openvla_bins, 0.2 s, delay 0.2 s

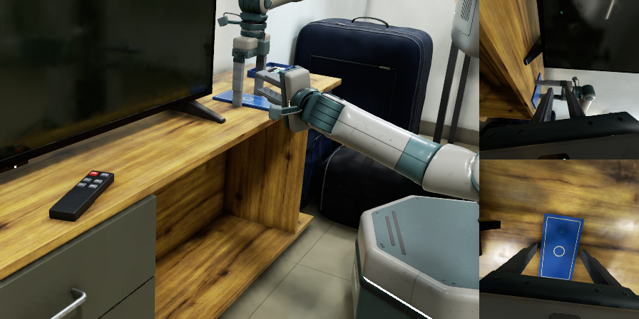R 23 -169 1639, -6 93 37, 48 -30 83, 112. L 55 -175 1385, -46 -35 82, -13 -89 -45, 30. Base. Camera 453, 6 -93 -37

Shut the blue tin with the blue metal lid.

128 128 128 128 126 127 143 128 128 128 128 128 128 59 128 128 128
